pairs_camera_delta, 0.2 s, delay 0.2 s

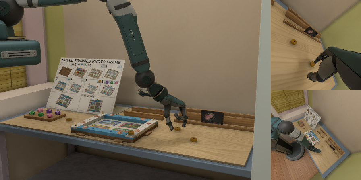R 168 141 1260, 15 99 7, 93 -17 32, 23, tips 15 20 124, 15 73 125, 6 43 74. Base. Camera 1259, -1 -98 -19

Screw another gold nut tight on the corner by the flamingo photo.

position x=+58 y=+15 z=+2 rotation rx=-13.3 ry=-13.8 rz=-4.3 grip=-1 thumb thumb_x=+0 thumb_y=+0 thumb_z=+0 index index_x=+0 index_y=+0 index_z=+0 middle middle_x=+0 middle_y=+1 middle_z=+0 | base forward=+0 left=+0 turn_left=+0.0
